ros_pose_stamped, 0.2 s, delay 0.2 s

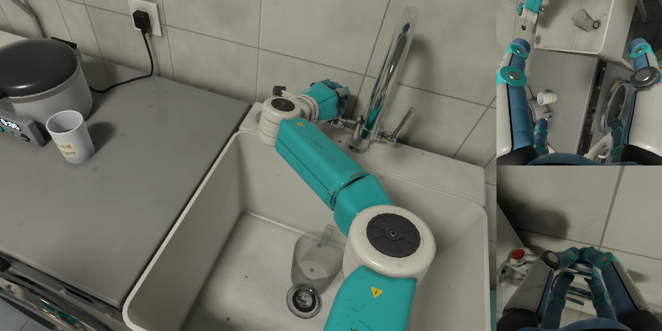R 621 -712 429, 38 -90 -23, -50 -41 76, 2, tips 0 -8 124, 7 0 125, 0 7 125, -8 0 125. L 327 30 654, 18 -72 -67, -98 -12 -13, 126, tips 0 73 123, 73 0 123, 0 -73 123, -73 0 123. Camera 136 -287 899, 59 -26 -76, -38 -93 3
right_pose: {position: {x: 0.6208, y: -0.7120, z: 0.4287}, orientation: {x: 0.777, y: -0.103, z: 0.316, w: 0.534}}
right_gripper: {position: 0.0019}
right_thumb: {thumb_x: 0.0000, thumb_y: -0.0081, thumb_z: 0.1245}
right_index: {index_x: 0.0070, index_y: 0.0000, index_z: 0.1246}
right_middle: {middle_x: 0.0000, middle_y: 0.0072, middle_z: 0.1249}
right_ring: {ring_x: -0.0080, ring_y: 0.0000, ring_z: 0.1248}
left_pose: {position: {x: 0.3272, y: 0.0302, z: 0.6541}, orientation: {x: 0.666, y: -0.624, z: 0.341, w: 0.224}}
left_gripper: {position: 0.1261}
left_thumb: {thumb_x: 0.0000, thumb_y: 0.0727, thumb_z: 0.1231}
left_index: {index_x: 0.0728, index_y: 0.0000, index_z: 0.1231}
left_middle: {middle_x: 0.0000, middle_y: -0.0728, middle_z: 0.1231}
left_ring: {ring_x: -0.0728, ring_y: 0.0000, ring_z: 0.1231}

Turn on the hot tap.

right_pose: {position: {x: 0.6014, y: -0.6888, z: 0.4290}, orientation: {x: 0.739, y: -0.142, z: 0.342, w: 0.563}}
right_gripper: {position: 0.0000}
right_thumb: {thumb_x: 0.0000, thumb_y: 0.0134, thumb_z: 0.1084}
right_index: {index_x: -0.0242, index_y: 0.0000, index_z: 0.0986}
right_middle: {middle_x: 0.0000, middle_y: -0.0247, middle_z: 0.0989}
right_ring: {ring_x: 0.0247, ring_y: 0.0000, ring_z: 0.0982}
left_pose: {position: {x: 0.3272, y: 0.0304, z: 0.6541}, orientation: {x: 0.666, y: -0.624, z: 0.342, w: 0.223}}
